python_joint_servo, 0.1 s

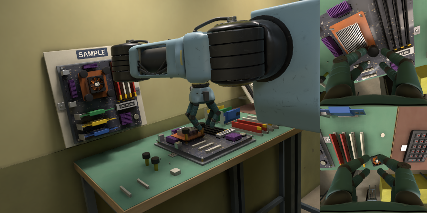R joints 100 82 -96 123 -87 92 -49, 385 -326 126, 0 0 -100, 0 -100 0, 16, tips 19 -16 131, 19 16 131, -19 16 131, -19 -17 131. L joints 90 17 -95 98 -91 85 -31, 421 -6 74, 0 0 -100, -36 -93 0, 29, tips 19 23 131, 19 -23 131, -19 -22 131, -19 22 131. Torso joints 687. Base. Camera -227 592 350, 82 -54 -22, -57 -82 -11
right.servo_j([1.737, 1.434, -1.671, 2.154, -1.519, 1.611, -0.852])
right.gripper.move(0.016)
right.move_thumb(0.019, -0.016, 0.131)
right.move_index(0.019, 0.016, 0.131)
right.move_middle(-0.019, 0.016, 0.131)
right.move_ring(-0.019, -0.017, 0.131)
left.servo_j([1.569, 0.298, -1.659, 1.703, -1.589, 1.479, -0.537])
left.gripper.move(0.029)
left.move_thumb(0.019, 0.023, 0.131)
left.move_index(0.019, -0.023, 0.131)
left.move_middle(-0.019, -0.022, 0.131)
left.move_ring(-0.019, 0.022, 0.131)
torso.move(0.687)
base.move(0.000, 0.000, 0.000)

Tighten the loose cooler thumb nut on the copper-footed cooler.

right.move_thumb(0.018, -0.016, 0.131)
right.move_index(0.019, 0.017, 0.131)
right.move_ring(-0.019, -0.016, 0.131)
left.servo_j([1.580, 0.253, -1.671, 1.667, -1.577, 1.468, 0.195])
left.move_index(0.019, -0.022, 0.131)
left.move_middle(-0.019, -0.023, 0.131)
left.move_ring(-0.019, 0.023, 0.131)
